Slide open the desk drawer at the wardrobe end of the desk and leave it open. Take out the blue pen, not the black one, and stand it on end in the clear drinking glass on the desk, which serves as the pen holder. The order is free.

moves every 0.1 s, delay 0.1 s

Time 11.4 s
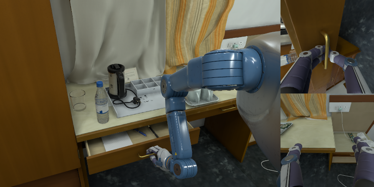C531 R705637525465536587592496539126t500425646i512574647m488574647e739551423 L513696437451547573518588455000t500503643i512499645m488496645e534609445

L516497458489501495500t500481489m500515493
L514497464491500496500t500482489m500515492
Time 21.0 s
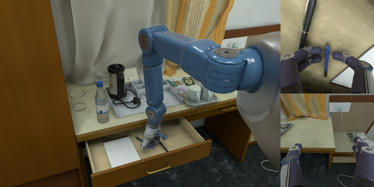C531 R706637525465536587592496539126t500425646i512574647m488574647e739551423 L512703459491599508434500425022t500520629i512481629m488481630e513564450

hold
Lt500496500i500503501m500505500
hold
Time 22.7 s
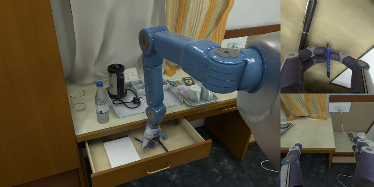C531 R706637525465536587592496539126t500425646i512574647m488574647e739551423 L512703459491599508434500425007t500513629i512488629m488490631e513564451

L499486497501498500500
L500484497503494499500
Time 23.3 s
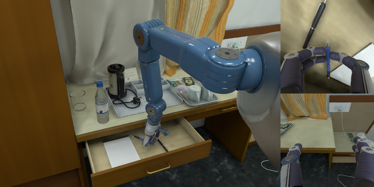C531 R706637525465536587592496539126t500425646i512574647m488574647e739551423 L512696459493599512445506417007t500513629i512488630m488490631e507557446

L500483494506482496500
L500482495507483496500
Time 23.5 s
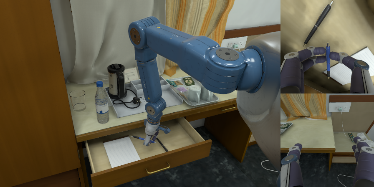C531 R705637525465536587592496539126t500425646i512574647m488574647e739551423 L512693458493599515457511410007t500513629i512488630m488490631e503555443

L499481496507483497500
L498480498507483497500
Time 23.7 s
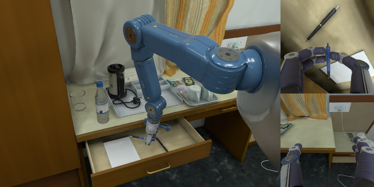C531 R706637525465536587592496539126t500425646i512574647m488574647e739551423 L512690457494598519469517406007t500513629i512488630m488490631e499553439

L497479500507483497500
L496477503508483497500
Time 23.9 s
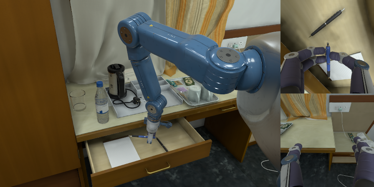C531 R705637525465536587592496539126t500425646i512574647m488574647e739551423 L512686457494597523481522404007t500513629i512488630m488490631e495551434

L494476505508483497500
L493476507508482498500
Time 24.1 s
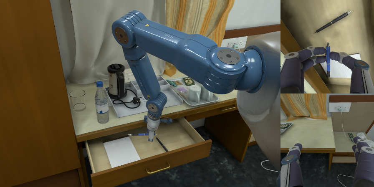C531 R706637525465536587592496539126t500425646i512574647m488574647e739551423 L512681458493596528493527404007t500513629i512488630m488490631e491549429

L492476508508483498500
L490474511508483498500
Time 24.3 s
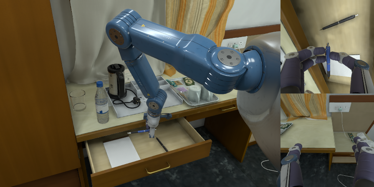C531 R705637525465536587592496539126t500425646i512574647m488574647e739551423 L511677460491594532506533406007t500513629i512488630m488490631e488547424

L489473513508483498500
L487473514509483498500
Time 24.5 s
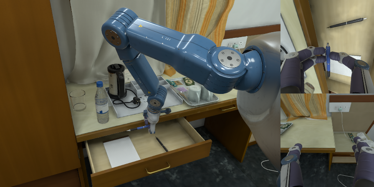C531 R706637525465536587592496539126t500425646i512574647m488574647e739551423 L510672463488592536518538409007t500513629i512488630m488490631e485546418

L485473516509483498500
L484472517508483497500
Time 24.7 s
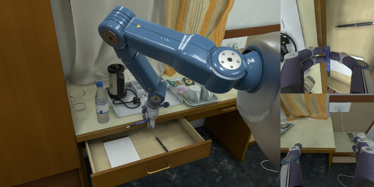C531 R705637525465536587592496539126t500425646i512574647m488574647e739551423 L508667467485590540530543415007t500513629i512488630m488490631e483544415

L482471518509483497500
L481470518509483498500
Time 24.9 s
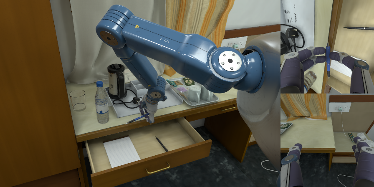C531 R705637525465536587592496539126t500425646i512574647m488574647e739551423 L505662471482588543541547422007t500513629i512488630m488490631e482543411

L480469518509483498500
L480470518509484497500
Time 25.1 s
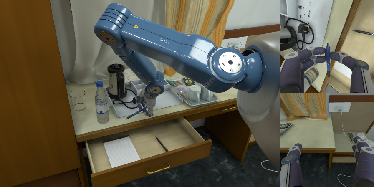C531 R705637525465536587592496539126t500425646i512574647m488574647e739551423 L502656476478586546551550431007t500513629i512488630m488490631e482541409

L479469519509484497500
L478469518510484497500i500504499m500505498
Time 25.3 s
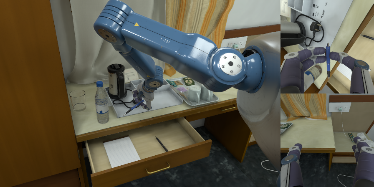C531 R706637525465536587592496539126t500425646i512574647m488574647e739551423 L498650481474584548560553440007t500513629i512488630m488490631e482539407

L478469518510484497500
L477470517510484497500
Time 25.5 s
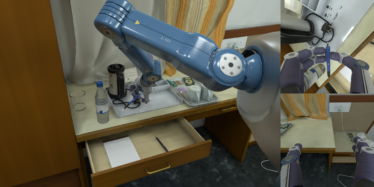C531 R705637525465536587592496539126t500425646i512574647m488574647e739551423 L494644486470581551568555451007t500513629i512488630m488490631e483536407

L477470517510484497500
L477471516510484497500
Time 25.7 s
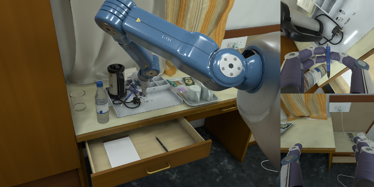C531 R705637525465536587592496539126t500425646i512574647m488574647e739551423 L490638491467578552574556463006t500513630i512488630m488491631e484533407

L477472515510484497500
L475473515510484497500
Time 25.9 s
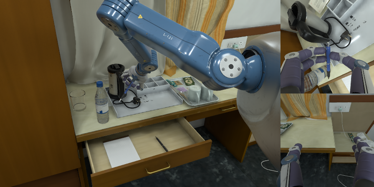C531 R706637525465536587592496539126t500425646i512574647m488574647e739551423 L486633495462575554579556476006t500513630i512488630m488491631e485530407

L475475514510484498500
L474477513510484498500
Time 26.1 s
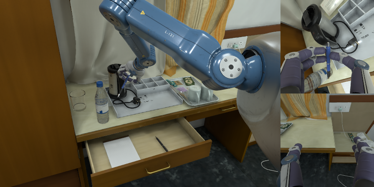C531 R706637525465536587592496539126t500425646i512574647m488574647e739551423 L481627500458572555583556490006t500513630i512488630m488491631e487527408

L472478513510484498500
L471481512510484498500
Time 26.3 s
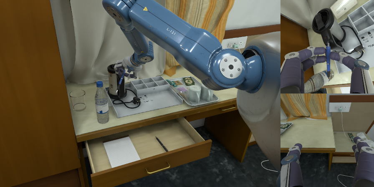C531 R705637525465536587592496539126t500425646i512574647m488574647e739551423 L476623503453569555584554503006t500513630i512488630m488491631e490525410

L469484511510483498500
L467487509509483499500
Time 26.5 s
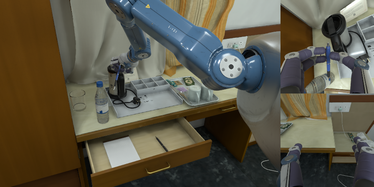C531 R706637525465536587592496539126t500425646i512574647m488574647e739551423 L470619507448566554584552517006t500513630i512488630m488491631e492523413

L464489508509483500500
L462493505509484500500
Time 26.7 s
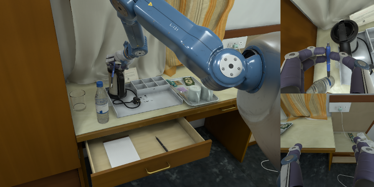C531 R706637525465536587592496539126t500425646i512574647m488574647e739551423 L464616510442563551581549531006t500513630i512488630m488491631e494523416

L458496503508483501500
L455500501507483501500
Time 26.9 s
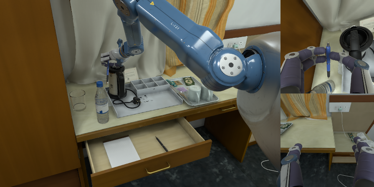C531 R706637525465536587592496539126t500425646i512574647m488574647e739551423 L456615512437560549577547543006t500513630i512488630m488491631e495524419

L453502499508482502500
L451505495508482502500
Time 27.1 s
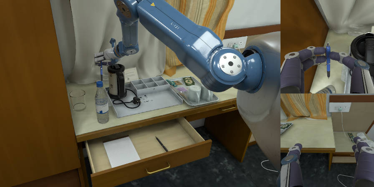C531 R705637525465536587592496539126t500425646i512574647m488574647e739551423 L447615513431558544571544554006t500513630i512488630m488491631e496526423

L448507492507482503500
L449508490507483503500
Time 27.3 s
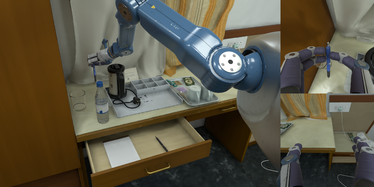C531 R706637525465536587592496539126t500425646i512574647m488574647e739551423 L437616513425554538563541565006t500513630i512488630m488491631e497530427

L453507489508485504500
L464505489507488503500
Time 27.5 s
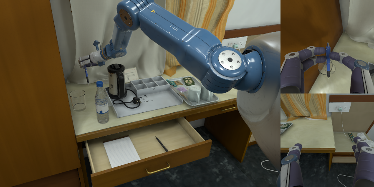C531 R705637525465536587592496539126t500425646i512574647m488574647e739551423 L426618512420551531554539575006t500513630i512488630m488491631e497536431

L475504490505492502500
L488501491502496502500
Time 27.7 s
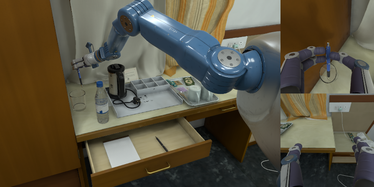C531 R705637525465536587592496539126t500425646i512574647m488574647e739551423 L418619511417548527546535581006t500513630i512488630m488491631e497541433

hold
hold
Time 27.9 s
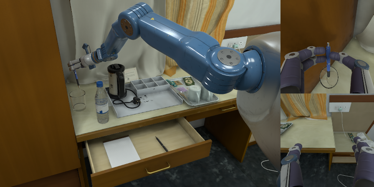C531 R705637525465536587592496539126t500425646i512574647m488574647e739551423 L414620511415547525544534583006t500513630i512488630m488491631e497544434

L500498493500499500500
hold
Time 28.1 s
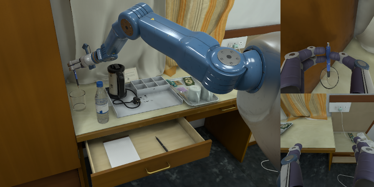C531 R706637525465536587592496539126t500425646i512574647m488574647e739551423 L414620510415546525543534583006t500513630i512488630m488491631e497544435

hold
L501508492
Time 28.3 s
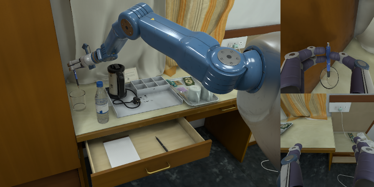C531 R706637525465536587592496539126t500425646i512574647m488574647e739551423 L414620510415547525543534584006t500513630i512488630m488491631e497544435

L501519491500498500500
L501527491500497500500
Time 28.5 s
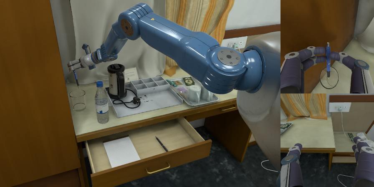C531 R706637525465536587592496539126t500425646i512574647m488574647e739551423 L414621510415547525543534584006t500513630i512488630m488491631e497545435

L501531491500497500500
L502531490500497500500
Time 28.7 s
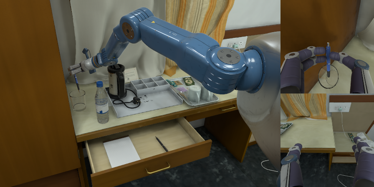C531 R706637525465536587592496539126t500425646i512574647m488574647e739551423 L414627509415547523541534585006t500513630i512488630m488491631e498549437

L502529489501497499500
L503523490
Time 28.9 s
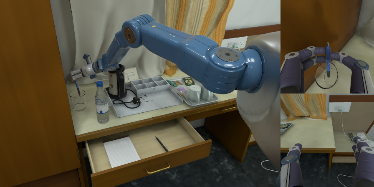C531 R705637525465536587592496539126t500425646i512574647m488574647e739551423 L414634509414547522540534585006t500513630i512488630m488491631e500554440

L503516491500498500500
L502512491
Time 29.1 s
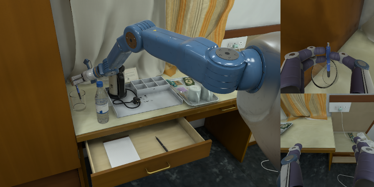C531 R705637525465536587592496539126t500425646i512574647m488574647e739551423 L414640508415548521539532586006t500513630i512488630m488491631e501559441

L502509492500499500500
L502504492
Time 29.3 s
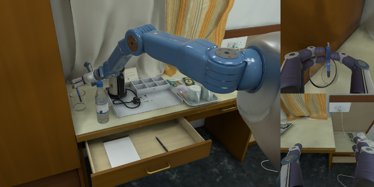C531 R705637525465536587592496539126t500425646i512574647m488574647e739551423 L415644508414548520538533587006t500513630i512488630m488491631e502562442

hold
hold
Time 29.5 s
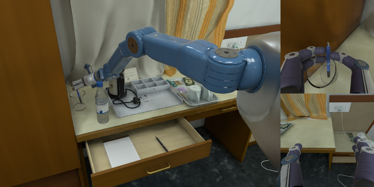C531 R705637525465536587592496539126t500425646i512574647m488574647e739551423 L415646508414548520538532587006t500513630i512488630m488491631e502564443

Li500504497
L502496493
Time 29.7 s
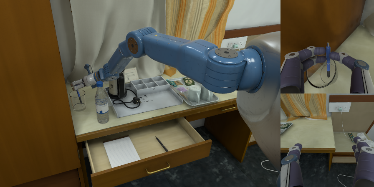C531 R705637525465536587592496539126t500425646i512574647m488574647e739551423 L415646507414548520538532587006t500513630i512488630m488491631e502564443

Lt500498499i500502499m500502499
Lt500500499i500500501m500500501
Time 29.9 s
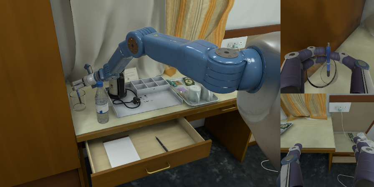C531 R706637525465536587592496539126t500425646i512574647m488574647e739551423 L415645508414548520538532587006t500513630i512489629m488491631e502564443

Lt500502500i500497501m500498500
Lt500504500i500495501m500496500
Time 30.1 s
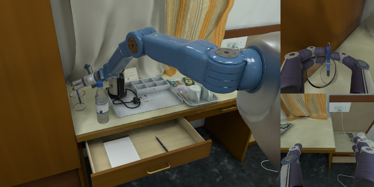C531 R705637525465536587592496539126t500425646i512574647m488574647e739551423 L415645508414548520538532587007t500514630i512489629m488490631e502564443

Lt500510501i500488500m500489499
Lt500517500i500483500m500481499
